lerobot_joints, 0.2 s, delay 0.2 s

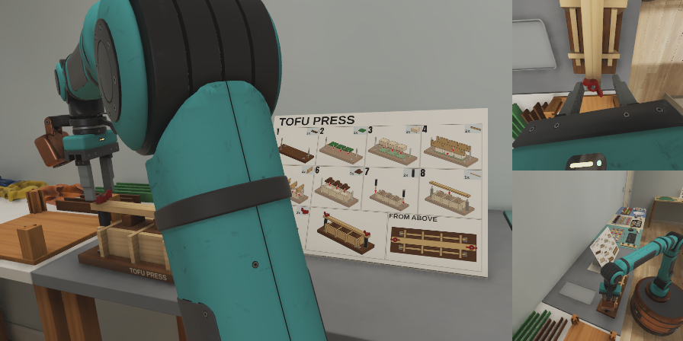R joints -61 14 78 0 87 -45, 425 648 997, -1 0 -100, -96 -26 1, 53. Base. Camera -80 -19 1185, 85 48 -22, 48 -87 -7
{"j1.pos": -60.5, "j2.pos": 14.3, "j3.pos": 78.5, "j4.pos": 0.3, "j5.pos": 87.2, "j6.pos": -44.8, "grip.pos": 48, "forward.pos": 0.0, "left.pos": 0.0, "turn_left.pos": 0.0}

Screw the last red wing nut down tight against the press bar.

{"j1.pos": -60.6, "j2.pos": 15.4, "j3.pos": 78.2, "j4.pos": -0.1, "j5.pos": 86.1, "j6.pos": -46.4, "grip.pos": 48, "forward.pos": 0.0, "left.pos": -0.1, "turn_left.pos": 0.0}
